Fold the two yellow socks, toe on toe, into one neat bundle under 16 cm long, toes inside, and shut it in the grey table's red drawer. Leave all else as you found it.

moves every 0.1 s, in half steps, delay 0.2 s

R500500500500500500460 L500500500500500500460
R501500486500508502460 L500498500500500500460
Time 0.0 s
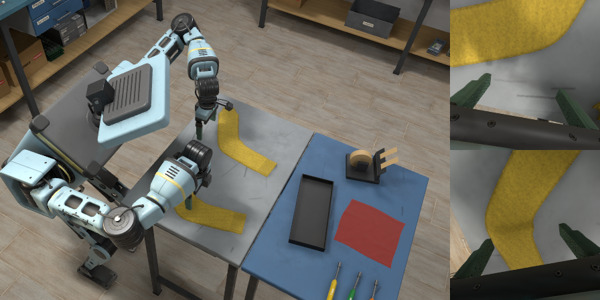C549 R494802462499600500541500591110e447761402 L500804543499600500458500409110e475737615

R501498464502522502460 L500494500500500500460
R502496434504540504460 L502486498500500500460
R503496408507554507460 L504478496500500500460
R504496392509564509464 L504474496500500500463
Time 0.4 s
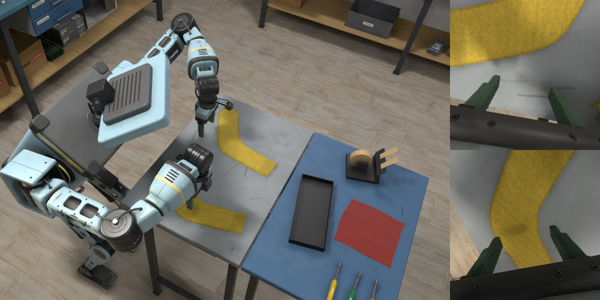C549 R495802452497600502559500581059e444761398 L500802543499600500458500409060e475736615

R504496388509568509500 L504470496
R506494388509570507500 L506466499
R506494388510570505500 L506464499
R506494388510568505500 L506464497
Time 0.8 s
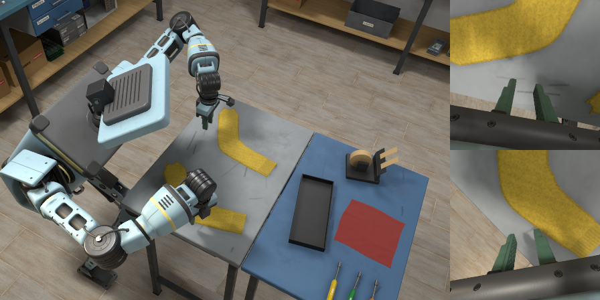C549 R496801431495599511588500547030e434763385 L501796542499600500458500409030e474734614

R508496388512568503500e454502460 L506466497
R508496388512568501500e455498464 L506468497
R508494390510566499500 L504472498
R508494408508556497500 L502478498
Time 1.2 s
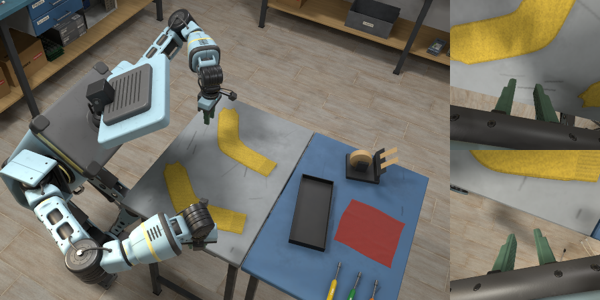C549 R498800406500598521600501497030e425764376 L503789542499600500458500409030e473731613

R506498432506542499500 L502486500
R506498460504524498500
L502498500
R500500498
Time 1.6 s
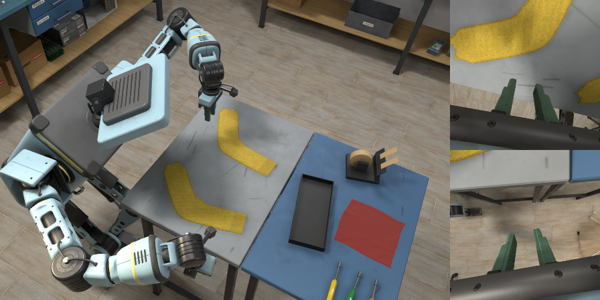C549 R499799391509597525594500465030e419764373 L503785542499600500458500409030e473730612

R500500502498500500500
hold
hold
hold
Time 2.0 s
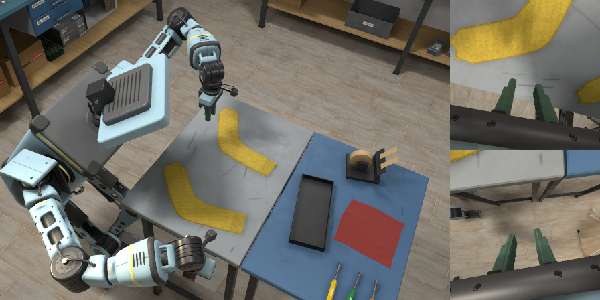C549 R499799391509597524593500464030e419764373 L503785542499600500458500409030e473729612

L502500502500498500500
L503498506498496500500
L505494509496494498500
L505494513494492497500
L506494517494488497500
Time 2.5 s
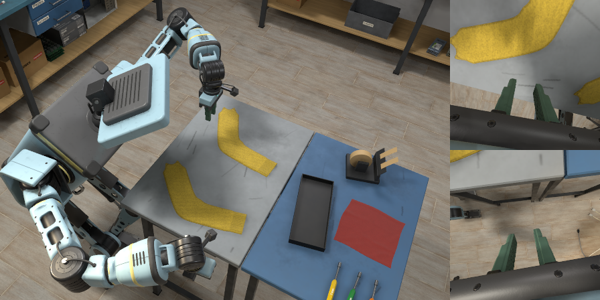C549 R499799391509597524594500465030e419764373 L504785542500600499460499408030e472731614

L508492521494486497500
L510490521492484495500e482518524
L512492523488482495500e481526526
L512492525488482497500e483534531
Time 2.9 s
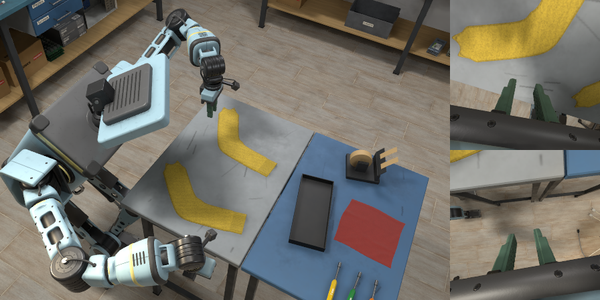C549 R499799391509597524594500465030e419764373 L505783546502600495469496405030e469735619

L512494527486480497500e485542531
L512496525484478497500e485548531
L510496523484478499500e487552529
L510498519484480501500e494556524
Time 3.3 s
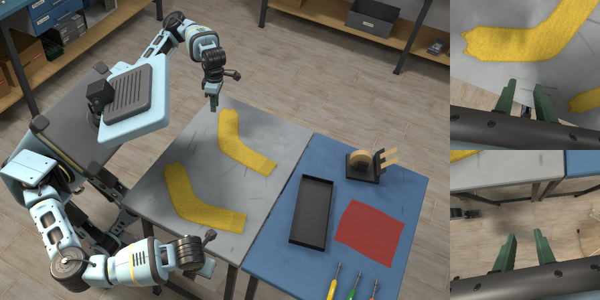C549 R499799391509597524594500465030e419764373 L508782551506599485483486402030e466744626

L513500515482480500500e496562522
L513502511480480500500e498566518
L512502505480480502500e507570511
L512504497478482502500e516576503
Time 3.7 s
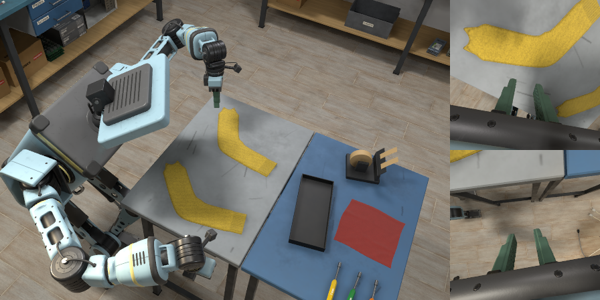C549 R499799391509597524594500465030e419764373 L511781555510595472499471404030e465757630

R500500498 L513506487478484504500e520578496
L512506475477486506500e529576487
L511510465477488510500e539576473
L511510449475492514500e546576464
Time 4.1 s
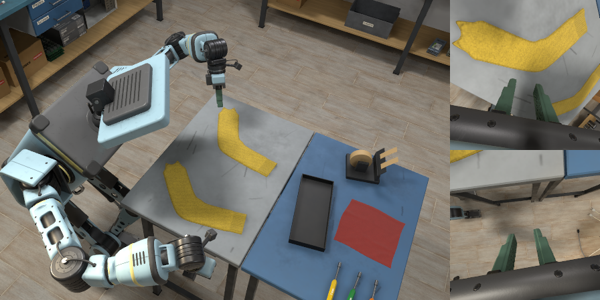C549 R499799391509597524594500465030e419764373 L513782553512590459511458410030e469774629

L508510432474494518500e555570449
L502510418478496522500e562564437
L495508403482500524500e565554428
L486508392483504529500e564544420
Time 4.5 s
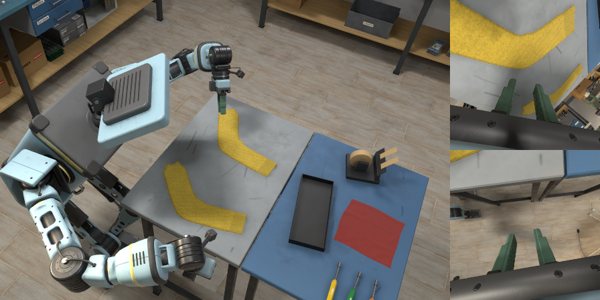C549 R499799391509597524594500465030e419764373 L515784541505583444522444420030e481789619

L476504385487506531500
L465502382493508530500
L455498379497512528500
L445494380502512526500e552502396
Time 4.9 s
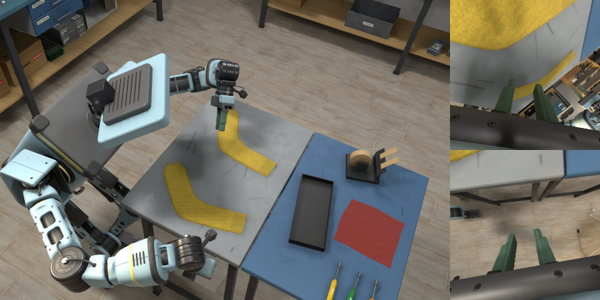C549 R499799391509597524594500465030e419764373 L511786517486576436532442425030e495797600

L502504502500500500500
hold
hold
hold
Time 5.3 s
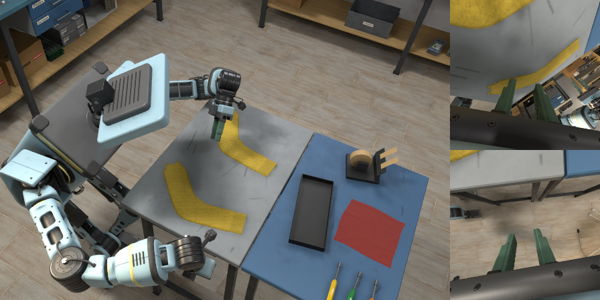C549 R499799391509597524594500465030e419764373 L508786511481575437533444424030e496797597

hold
hold
Le499490508
Le497484514
Le497482516
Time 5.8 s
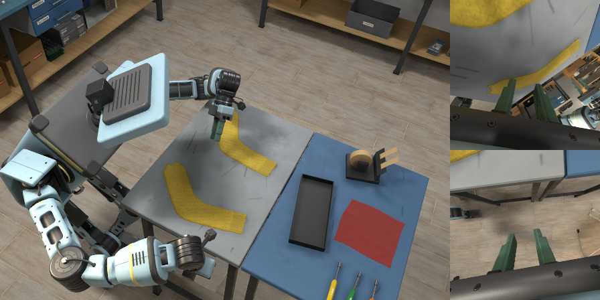C549 R499799391509597524594500465030e419764373 L508786510480575437533444424030e496797597

hold
hold
hold
hold
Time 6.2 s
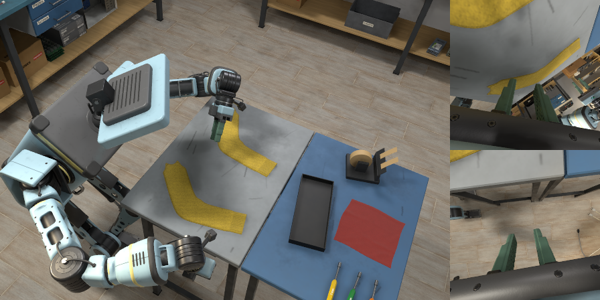C549 R499799391509597524594500465030e419764373 L508786511480575437533444424030e496795599

hold
L500500500e497480516
Le491462531
Le489456533
Le489456527
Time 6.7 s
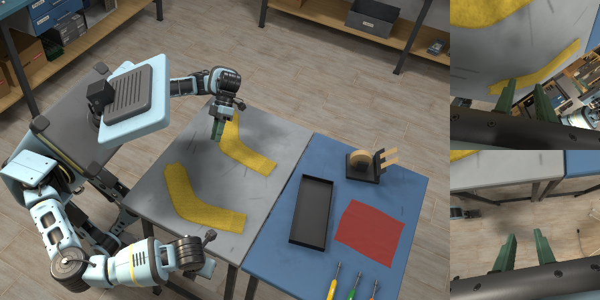C549 R499799391509597524594500465030e419764373 L508786511481575437533444424030e495791603

L500500500e490458525
Le490460523
Le493466515
Le490466517
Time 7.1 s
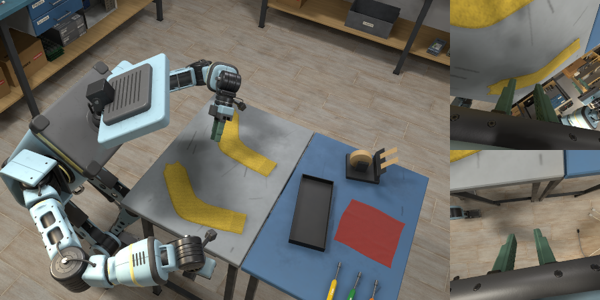C549 R499799391509597524594500465030e419764373 L508786511481575437533444424030e493782608

Le491466515
Le491468513
Le493472507
L500500498e493468507
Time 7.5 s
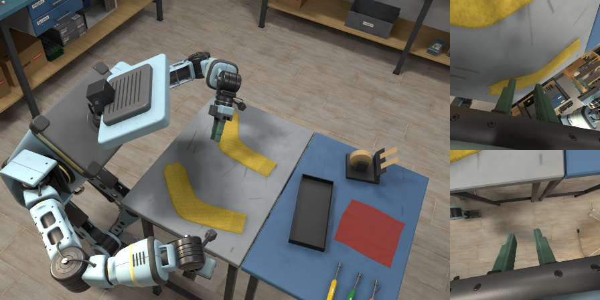C549 R499799391509597524594500465030e419764373 L508786511481575437533444424030e491775611

Le493470507
hold
hold
hold
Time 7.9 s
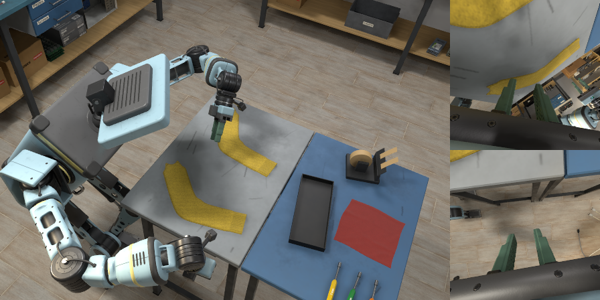C549 R499799391509597524594500465030e419765373 L508786511481575437533444424030e490770613

L496500498
L481504484504502500500
L463508468510502499500
L439514446516504499500
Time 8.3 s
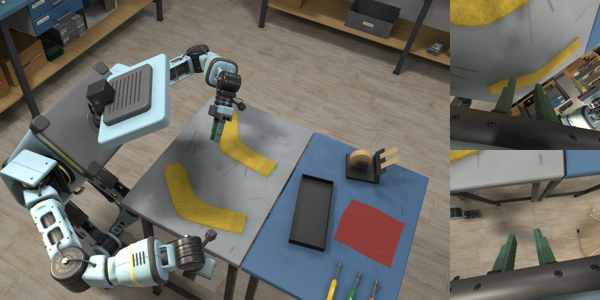C549 R499799391509597524594500465030e419764373 L507786509480575437533445423030e490769612

L422516432520506500500
L415518424524506500500e554474411
L413518422524504500500e552464396
L411518423524504500500
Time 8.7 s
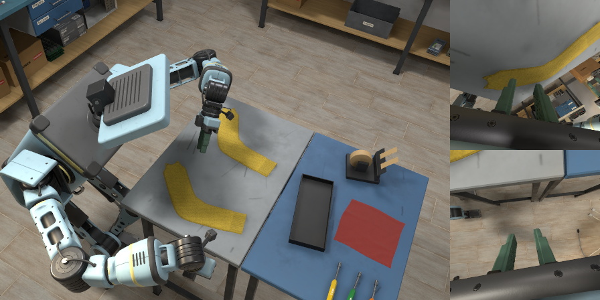C549 R499799391509597524594500465030e419764373 L491789496478584450530457415030e500766597

L411518423524504500500
L411516423524504500500
L411516423522504502500e511460358
L411516423522504502500e497464355
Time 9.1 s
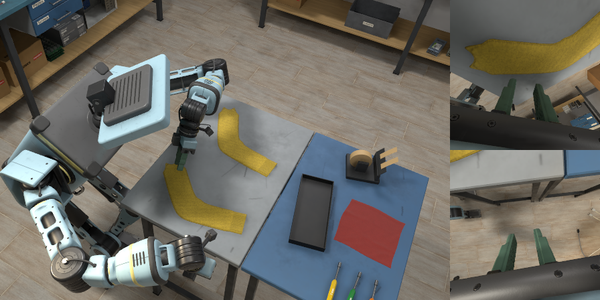C549 R499799391509597524594500465030e419765373 L472793479477592467527473407030e508758570

L411518423524504502500e485470354
L413518426524504502500e471474357
L416514430520504502500
L431512443516504501500
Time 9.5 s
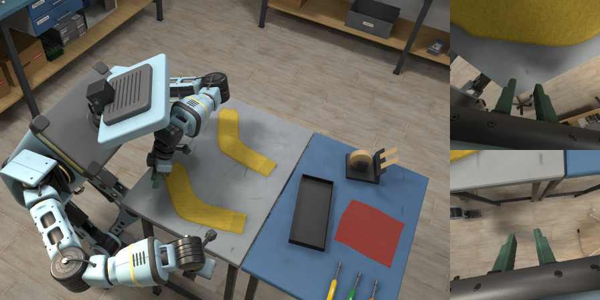C549 R499799391509597524594500465030e419764373 L453797463476596485524491403030e505751538

L454508460512502501500
L478504480
L492500495
hold
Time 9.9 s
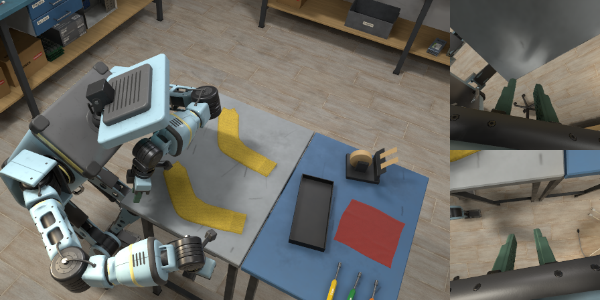C549 R499799390509597524594500465030e419764373 L442799454475597494523500403030e499750522

hold
hold
B501503501
B501508503
B502515505
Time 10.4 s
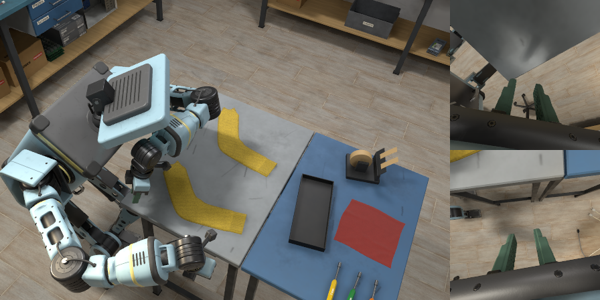C549 R499799391509597524594500465030e420764373 L442799454475597494523500403030e499750522

L502500502 B503521506
B504525508
B504529510
B505533511
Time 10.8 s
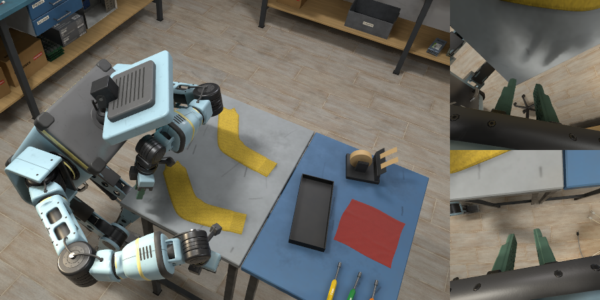C549 R505799398509597524594500466030e426764381 L447799461475597493524500403030e503750531

B505535511
B505536512
B505535512
B505534511
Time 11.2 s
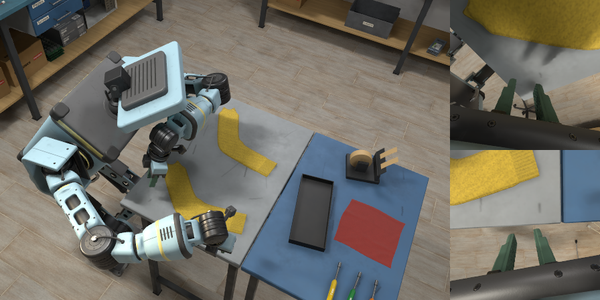C549 R516799415508597524595500469030e439764395 L456799476475597492528500404030e510750548

B505532511
B505530510
B504526508
B503521507
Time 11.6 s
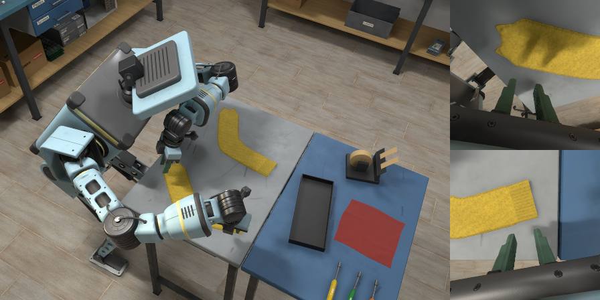C549 R527799432507597525596500473030e450764409 L465799491475597492531500405030e517750565

B502515505
B501509503
hold
hold
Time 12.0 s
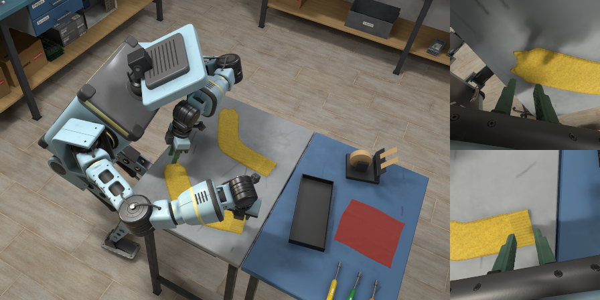C549 R533799442507597525597500474030e456764416 L470799499475597491533499405030e520750573

R498504498 L498504498
R500522498 L500522498
R500544498502500502500 L502544498
R501556496501498504500 L503556496
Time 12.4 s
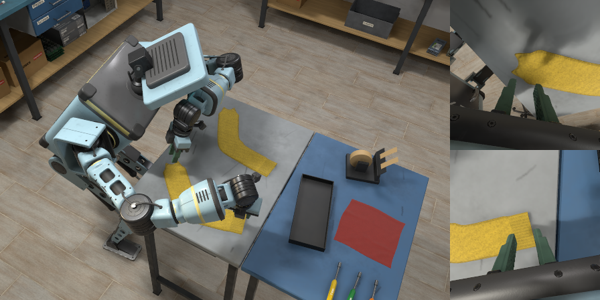C549 R533801442507597525597500474030e456765416 L470801499476597491533499405030e520751573

R501554494 L501554496
R500544498 L500544498
R500532500 L500530500
R500516500 L500516500
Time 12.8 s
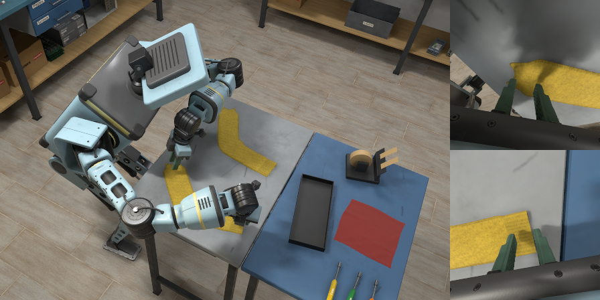C549 R533812441505597525597502475030e455770415 L470812499475597491533500405030e521757572

L500508500502502500500
hold
R500510500
R498510500500500500470 L500508500500500500490
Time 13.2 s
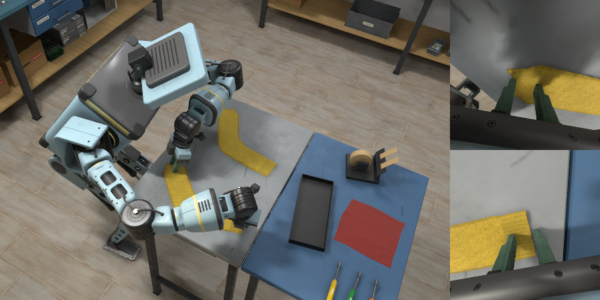C549 R533812441505597525597502475030e455771415 L470813499475597491532500405030e521757571

R494510501 L503506496500500500490
R489508502 L504506491502500500490
R489508502 L504506489502500500490
R491508502 L504506489502500500490
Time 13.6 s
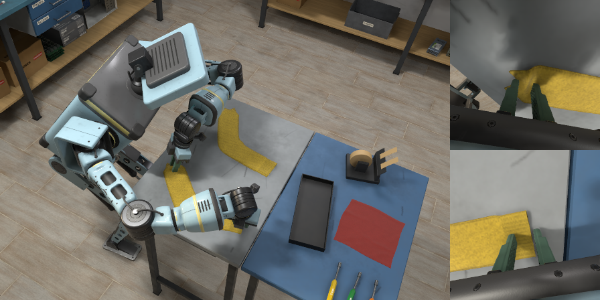C549 R532812442505597525597502475023e454771415 L471813498476597491532500405020e521758571

R493508503 L504506491500500500490
R494508501 L504506491
R494508501 L503506496502500500494
L500506498502500500495
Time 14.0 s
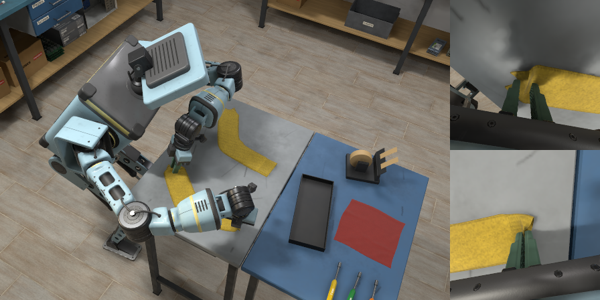C549 R531812442505597525597501475003e453771414 L471813496476597491532499405010e520758569

hold
R500508500
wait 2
R500486508 L503484505
R503462515500502500500 L508460512
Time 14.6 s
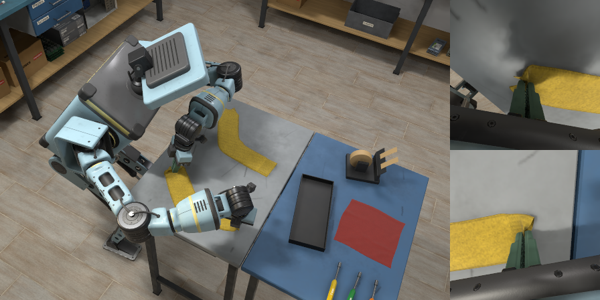C549 R530812442505597525597501475003e453771413 L471813496476597492532500405003e520758569

R506440524e505486507 L512440521e503464527
R506432530498504498500e514466513 L516432532500502500500
R510436541498506498500e519458518 L527436548500506500500
R517442550500510498500 L536444566500510500500
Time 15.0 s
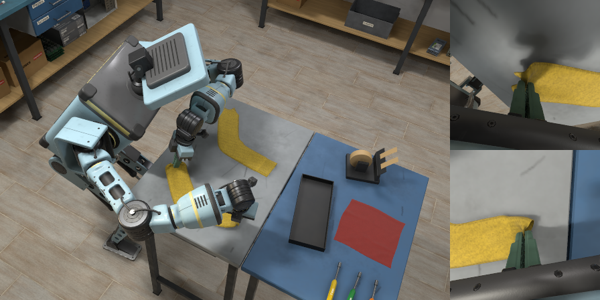C549 R531804446506597525597501474003e455767415 L473804499476597492532500405003e521751574

R519460559502512500500 L545460582500514500500
R520468563500514500500 L548468587500516500500
R522480565500514500500 L550480589502514500500
R523490568500514498500 L549490591502512500500
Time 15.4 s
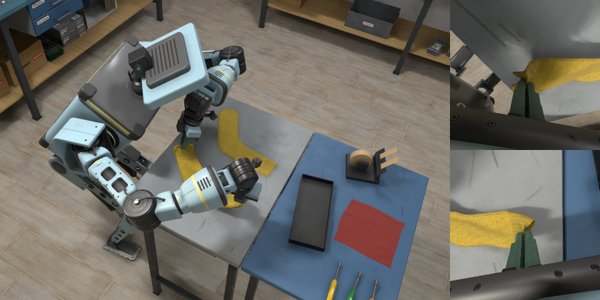C549 R535792459509597524594500465003e460761421 L483792516475597494523499403003e524750591

R523498568500514500500 L547498591500512500500e502514594
R521500569500512500500 L548500589500514500500e497516589
R521498567500512500500 L548500589502514498500e492518590
R521500567500512498500 L548500589502512500500e487520585
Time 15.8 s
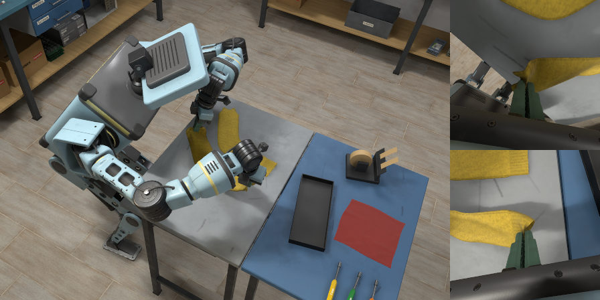C549 R540791473511597523590500456003e467759428 L494790536474597496514499401003e525754612

R523502568500512500500 L548500589502512500500e482518582
R523500568500512500500 L548500589500512498500e477520583
R522502565500512500500 L548502587500512498500e475522577
R524502564500512498500 L547504581502512500500e474518570
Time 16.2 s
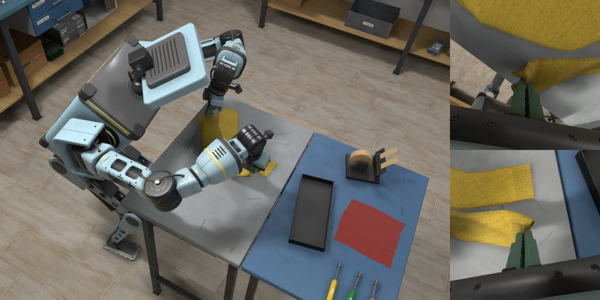C549 R545791488513597522586500448003e474758437 L504791555474597499504500400003e521758630

R526516552500508498500 L544516566502508500500
R529528538500506500500 L541530549
R532540525 L537540530500502500500
R531544518 L533544519
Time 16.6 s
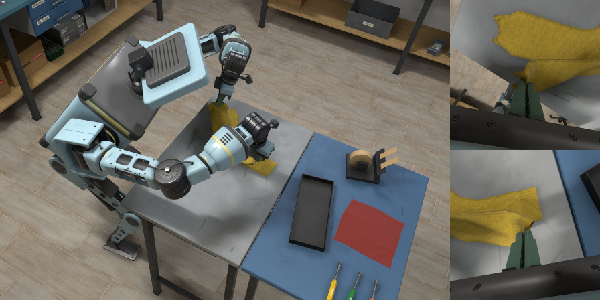C549 R550794499515597521582500443003e479758447 L513794569474597500499500400003e516763643

R528544514 L530544514
R526544511 L526544513
R522542511 L522542511
R518540510 L519540508
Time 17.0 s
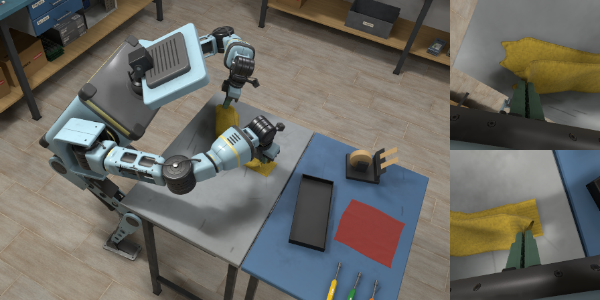C549 R556803503515597521582500443003e482763453 L520803573474596500498500400003e515768646

R511534504 L511538504e497508504
R506526501 L505532503
R502514500 L502516500500500498500
L500506500
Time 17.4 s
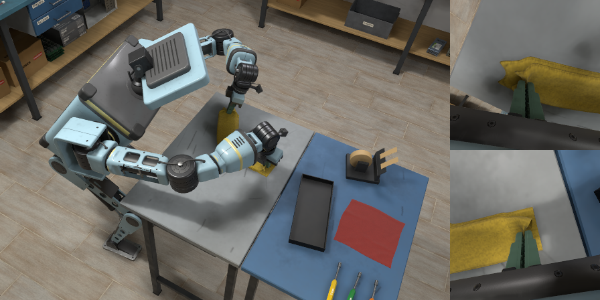C549 R559811504515597521582500443003e484766456 L523811574474597500498500400003e514771647

hold
hold
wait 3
R510500492500500500527 L500500512500500500540
R519500485 L500500522500500500540
